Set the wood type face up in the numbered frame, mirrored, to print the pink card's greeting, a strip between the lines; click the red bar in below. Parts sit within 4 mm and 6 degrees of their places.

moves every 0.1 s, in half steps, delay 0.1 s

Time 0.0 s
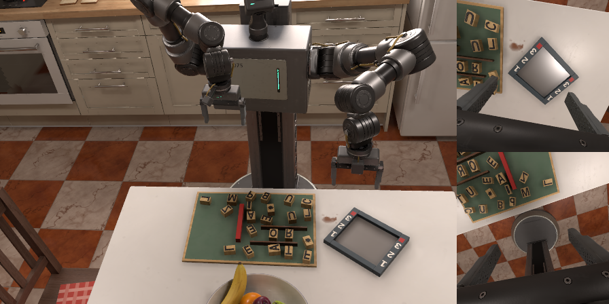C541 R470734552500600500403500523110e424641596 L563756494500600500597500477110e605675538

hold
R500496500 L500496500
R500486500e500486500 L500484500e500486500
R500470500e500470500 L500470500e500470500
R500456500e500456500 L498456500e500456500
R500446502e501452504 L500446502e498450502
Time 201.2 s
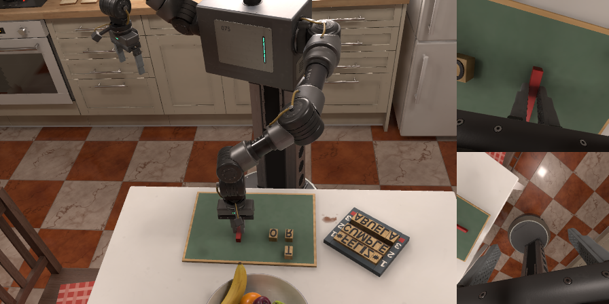C541 R396702598500600500435500576110e374625658 L474803497500600500401500512015e525701505

L500474500500500500504
L500466500
L504464501
L510466501502498500500
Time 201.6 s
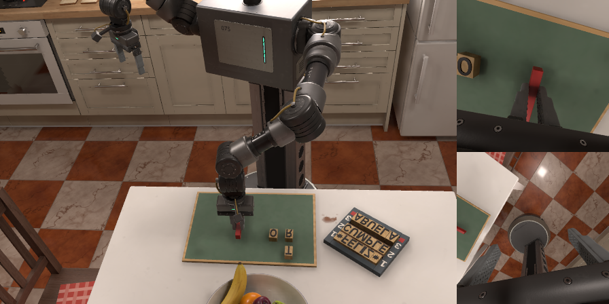C541 R396702598500600500435500576110e374625658 L474797497500600500401500512015e526697504

L526474498502494500500
L546482495500490500500
L572488494500484500500
L596490494500480500500
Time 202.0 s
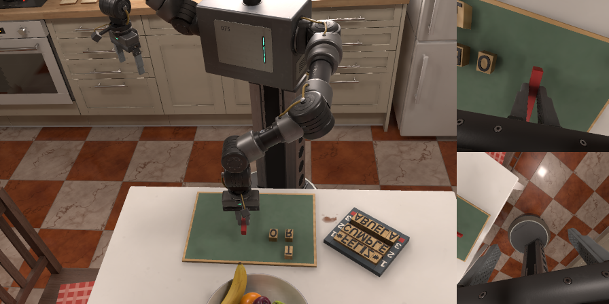C541 R396702598500600500435500576110e374625658 L482793496500600500400500506015e536695501

Re500500502 L614492493502476500500e611488486
L626492492500474500500e622488492
L630494491500472500500e625492498
L632496493500470500500e629492509
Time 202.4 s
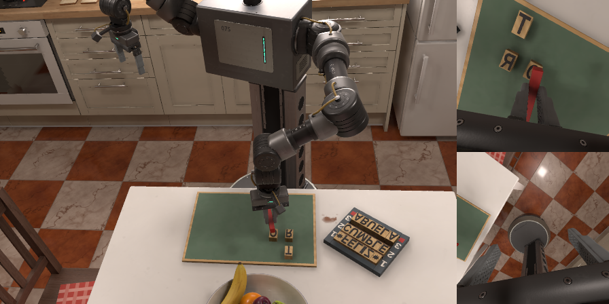C541 R396702598500600500435500576110e374625658 L506791495500600500401500488015e560693499

L634498492502470500500
L632498493502472500500
L634500490502472498500
L632502491500470498500
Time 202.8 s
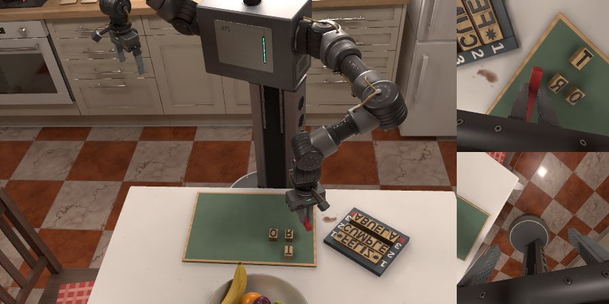C541 R396702598500600500435500576110e374625658 L533791493500600500405500468015e585692504

L632504491500470500500
L632506493500472500500
L632508493500472500500e597500557
L632510491500470498500e585500558
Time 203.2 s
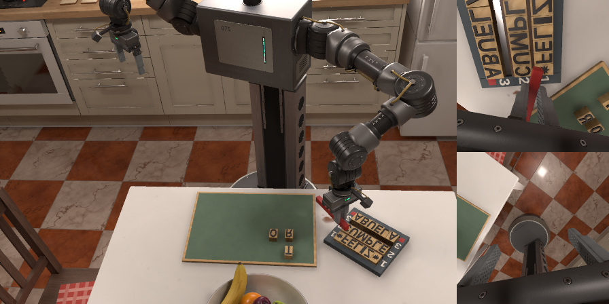C541 R396702598500600500435500576110e374625658 L560792491500600500414500449015e607693515

L628510489500472498500e575502558
L620510493500474500500
L604510493500478500500
L586512495500482500500
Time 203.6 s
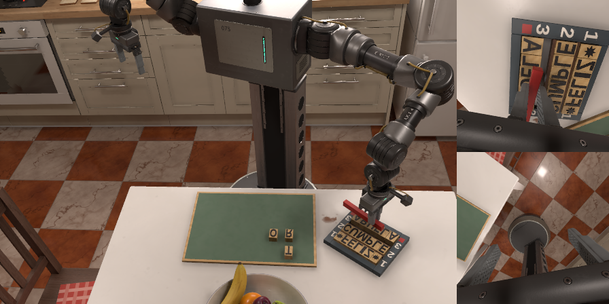C541 R396702598500600500435500576110e374625658 L584795489500600501425500434015e621694526

L560510495500486498500
L536508497
L518506497500496500500
L506504501500498500500
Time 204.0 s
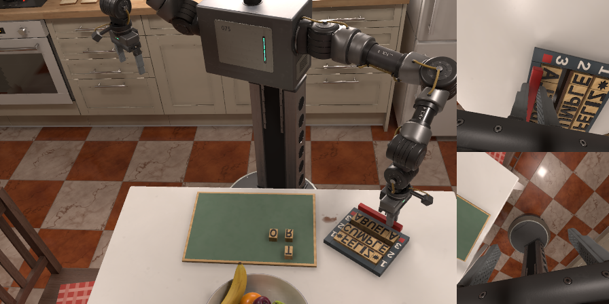C541 R396702598500600500435500576110e374625658 L593796488500600501429501429015e624695529

hold
hold
L500498500
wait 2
L500512500
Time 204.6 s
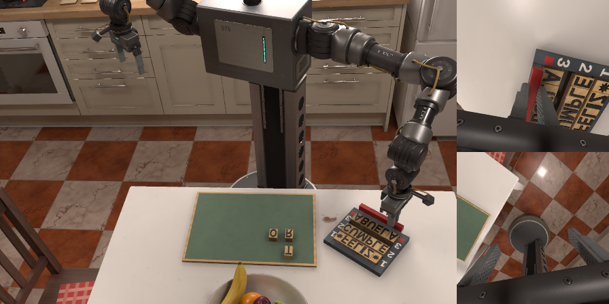C541 R396702598500600500435500576110e374625658 L594797488500600500430501429015e624695530

L498522498
L493522493
L486512486
L484504484
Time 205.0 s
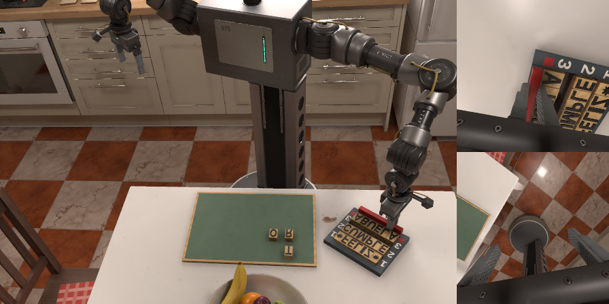C541 R396702598500600500435500576110e374625658 L593800488500600501430501429015e622696527

L484498484
L488498488
L493498493498500500500
L500498498496500499500
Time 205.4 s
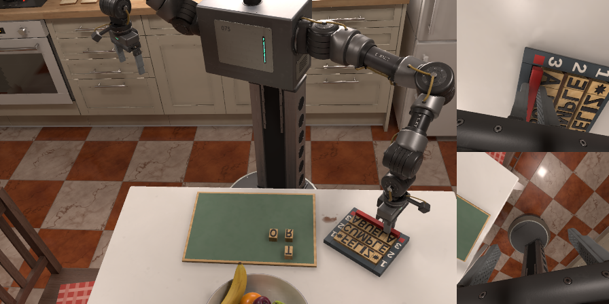C541 R396702598500600500435500576110e374625658 L590800485500600501430501429015e620696525

L502496500493500495500
L502500500493500495500
L500504500495500495500
L498506502
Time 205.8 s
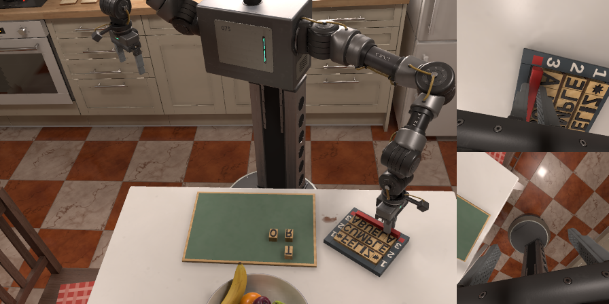C541 R396702598500600500435500576110e374625658 L590800485503600497430500429015e620696525

L497506505
L497506505
L498506502
hold
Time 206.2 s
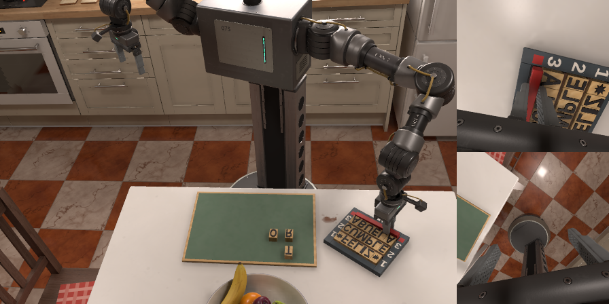C541 R396702598500600500435500576110e374625658 L590801485504600496430500429015e620696525

hold
hold
L500500500500500498510
L500500500500500498507
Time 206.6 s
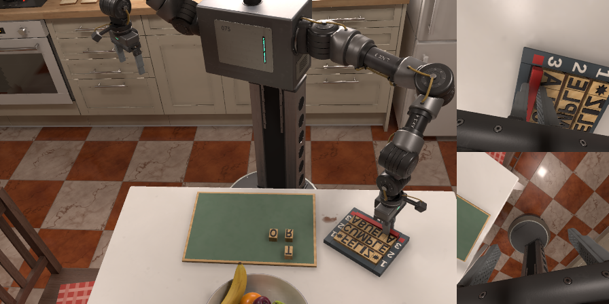C541 R396702598500600500435500576110e374625658 L590802485504600496430500429015e619696525

hold
hold
hold
hold
hold
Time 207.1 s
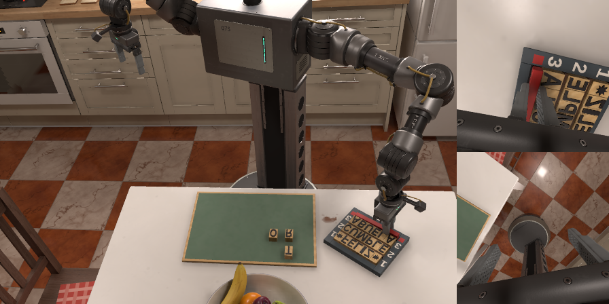C541 R396702598500600500435500576110e374625658 L590802485505600496430501429021e619696525

hold
hold
hold
L492496513505500505478
L482492527507500509500
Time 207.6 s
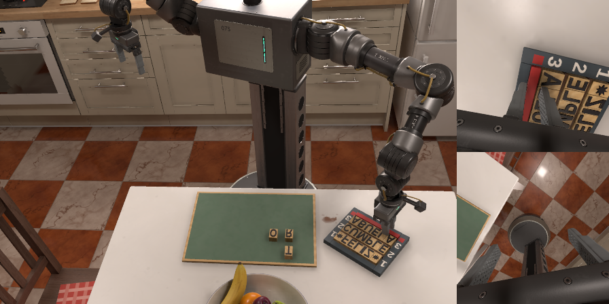C541 R396702598500600500435500576110e374625658 L589801486504600497430501429008e619696525

L473496536507500509500
L470500533
L477506524
L488510512e493494491
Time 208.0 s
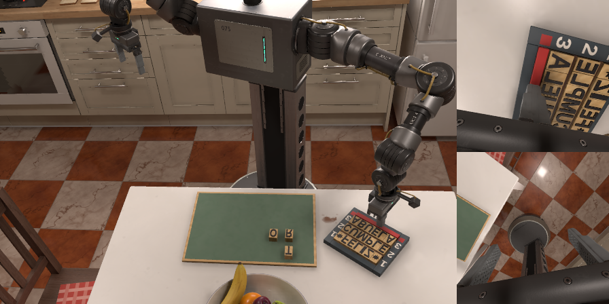C541 R396702598500600500435500576110e374625658 L584801492500600500430500429000e621697526

L495514505e491498491
L498514500
L500516502
L502520502
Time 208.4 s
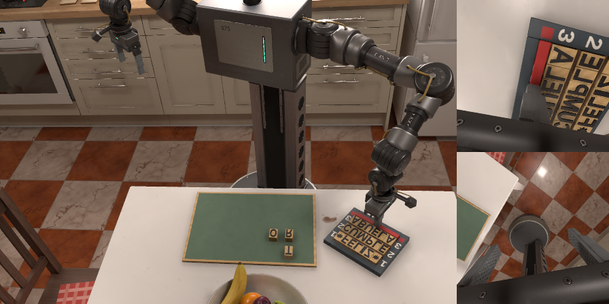C541 R396702599500600500435500576110e374625658 L583803492500600500430500429000e620696525

L502522502
L502518502
L502506502
L502492502
